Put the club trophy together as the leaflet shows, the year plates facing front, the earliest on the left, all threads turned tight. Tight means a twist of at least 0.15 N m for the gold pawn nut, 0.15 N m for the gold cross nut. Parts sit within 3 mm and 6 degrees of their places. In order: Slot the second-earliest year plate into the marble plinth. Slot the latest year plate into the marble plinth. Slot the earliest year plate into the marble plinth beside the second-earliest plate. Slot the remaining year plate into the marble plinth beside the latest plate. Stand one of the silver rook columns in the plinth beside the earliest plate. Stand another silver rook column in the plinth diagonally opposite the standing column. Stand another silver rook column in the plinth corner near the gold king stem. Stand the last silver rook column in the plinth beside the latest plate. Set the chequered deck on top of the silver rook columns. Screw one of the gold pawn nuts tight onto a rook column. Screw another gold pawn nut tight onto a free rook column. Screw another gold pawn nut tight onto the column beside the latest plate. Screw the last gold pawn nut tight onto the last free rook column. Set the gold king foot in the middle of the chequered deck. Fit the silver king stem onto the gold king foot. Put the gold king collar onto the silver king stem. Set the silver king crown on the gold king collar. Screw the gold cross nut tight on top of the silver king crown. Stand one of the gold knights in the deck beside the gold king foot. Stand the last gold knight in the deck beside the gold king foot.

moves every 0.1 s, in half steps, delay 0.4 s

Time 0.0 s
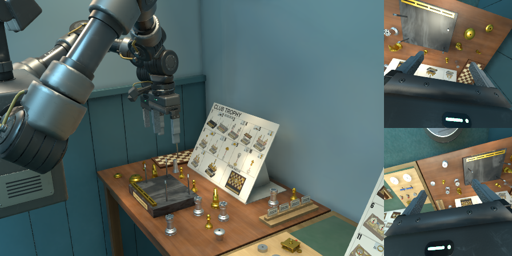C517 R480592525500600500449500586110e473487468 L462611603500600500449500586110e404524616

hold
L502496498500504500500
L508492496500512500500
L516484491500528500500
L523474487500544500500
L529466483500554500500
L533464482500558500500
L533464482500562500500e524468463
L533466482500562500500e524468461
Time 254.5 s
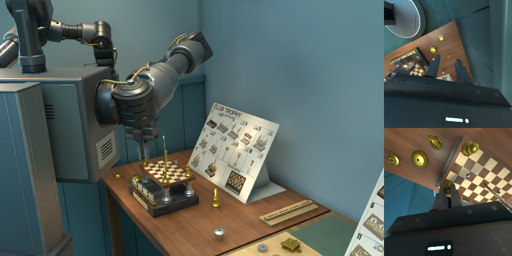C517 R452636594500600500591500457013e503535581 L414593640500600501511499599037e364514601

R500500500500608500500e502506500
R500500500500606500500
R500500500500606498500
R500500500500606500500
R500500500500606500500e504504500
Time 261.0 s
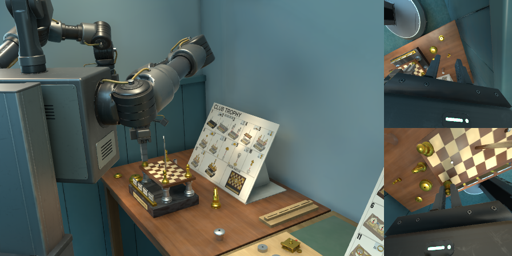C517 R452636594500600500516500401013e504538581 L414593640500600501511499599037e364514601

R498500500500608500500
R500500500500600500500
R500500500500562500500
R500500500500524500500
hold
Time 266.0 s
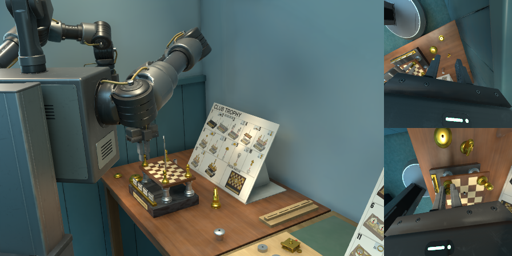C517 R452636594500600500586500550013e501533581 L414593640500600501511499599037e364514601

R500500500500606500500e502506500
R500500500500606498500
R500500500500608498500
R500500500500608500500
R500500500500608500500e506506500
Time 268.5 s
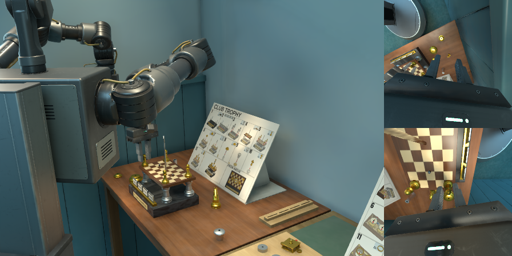C517 R452636594500600500433500426024e505540581 L414593640500600501511499599037e364514601

R500500500500390500500
R500500500500392500500e498486498
R500498500500390500500
R500498500500388500500
R500500498500388500500e496490500
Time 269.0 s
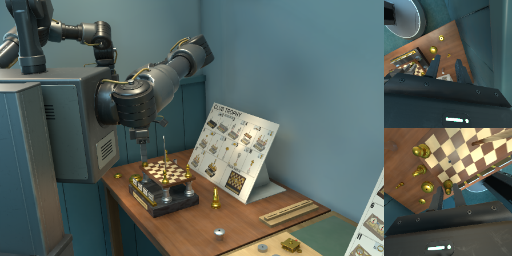C517 R452636594500600500526500403024e504538581 L414593640500600501511499599037e364514601

R500500498500390500500
R500500500500390500500
R500500500500392500500e496486498
R500500500500390500500
R500498500500392500500
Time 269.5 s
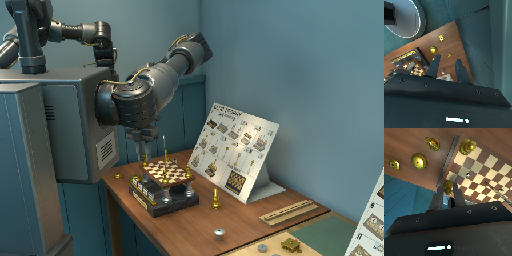C517 R452636594500600500595500469024e502535581 L414593640500600501511499599037e364514601

R500500500500392500500
R500500500500390500500e494490500
R500500500500390500500
R500498500500390500500e492486498
R498500500498390500500
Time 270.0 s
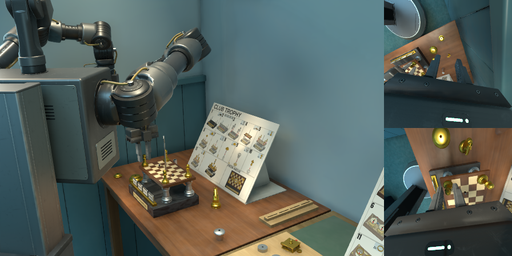C517 R452636594500600500578500563024e501532581 L414593640500600501511499599037e364514601

R500500500498390500500
R500500500500394500476e496486498
R500498500500414502500
R500498500500440500500
R500500500500486500500
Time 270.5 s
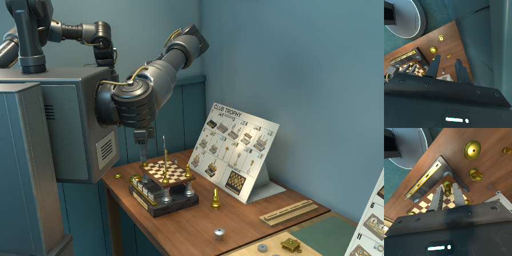C517 R452636594500600500489500599024e499530581 L414593640500600501511499599037e364514601

R500500500500532500500
R500502500500572500500
R500502500500596500500e502508502
R500502500500604500500
R500502500500606500500
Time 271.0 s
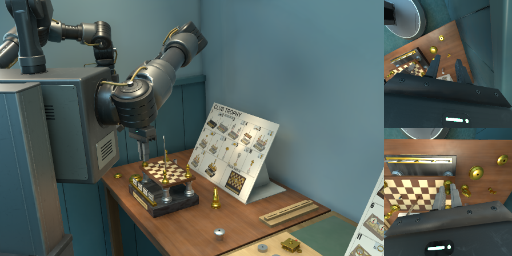C517 R452636594500600500433500574013e498528581 L414593640500600501511499599037e364514601

R500502500500608500500
R500502500500606500500e504508500
R500502500500608500500
R500502500500608500500
R500502500500606500500
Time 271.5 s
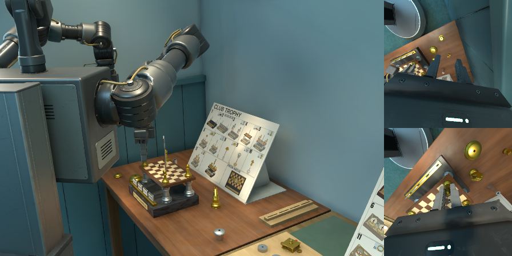C517 R452636594500600500508500600013e500530581 L414593640500600501511499599037e364514601

R500502500500608500500e502508502
R500502500500608500500
R500502500500606500500
R500502500500606500500
R500502500500606500500
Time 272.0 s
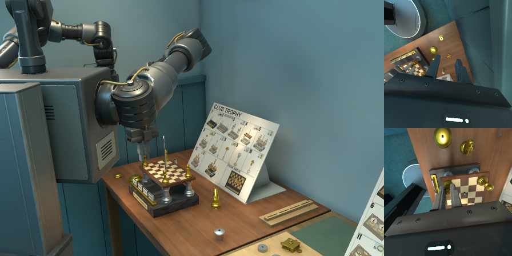C517 R452636594500600500586500551013e502533581 L414593640500600501511499599037e364514601

R500502500500608500500e498510502
R500502500500606500500
R500502500500606500500
R500502500500606500500
R500502500498608500500e504506500
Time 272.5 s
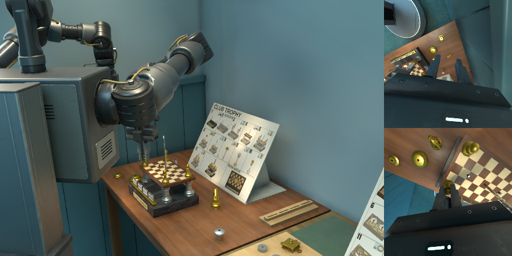C517 R452636594500600500590500457013e503536581 L414593640500600501511499599037e364514601

R500502500498608500500
R500502500500608500500
R500502500500606500500
R500502500500606500500e504508500
R500502500500606500500
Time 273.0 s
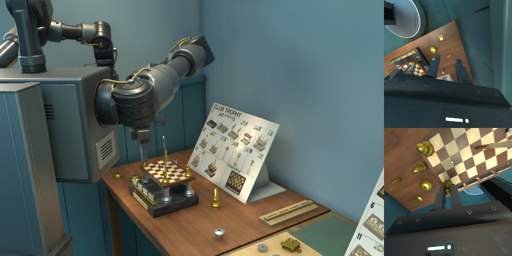C517 R452636594500600500516500401013e504538581 L414593640500600501511499599037e364514601

R500502500500606500500
R500502500500600500500
R500502500500564500500
hold
R500502500500504500500
